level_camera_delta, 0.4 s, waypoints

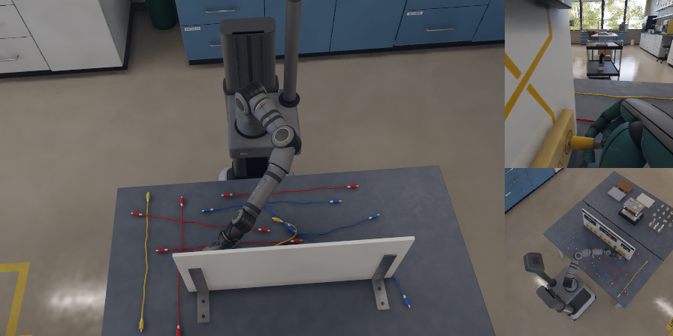R -198 1506 553, -9 71 -70, -99 1 14, 1, tips 9 29 89, 15 47 92, 5 38 53. Base. Camera 1574, -3 84 54, 100 3 0

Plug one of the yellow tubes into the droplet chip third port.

R506498488499503501499t511528477i508472472m500500500 B500500500
